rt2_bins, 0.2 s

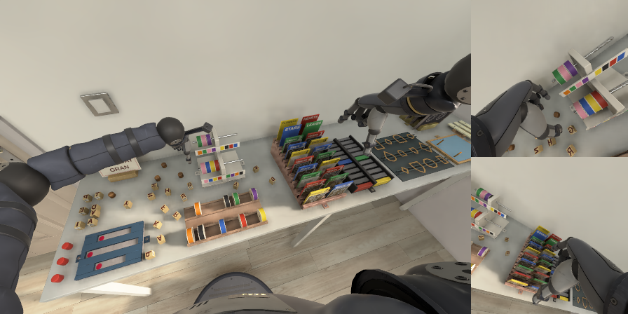R 410 -348 1208, 0 0 -100, 100 0 0, 72, tips 15 -12 123, 16 105 124, 6 43 74, -10 40 67, -21 39 59. L 593 118 991, -6 -1 -100, -99 -15 7, 40, tips 15 -9 124, 15 -84 126, 6 -44 74, -10 -41 65, -22 -40 58. Base. Camera 126 -9 1507, 64 -8 -77, -13 -99 0

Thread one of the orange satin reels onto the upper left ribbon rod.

0 128 128 128 128 128 128 65 128 128 128 128 128 128 128 128 128 128 128 128 128 128 128 92 132 114 128 127 128 148 128 128 128 128 128 128 128 128 129 128 128 129 129 128 129 128 128 128
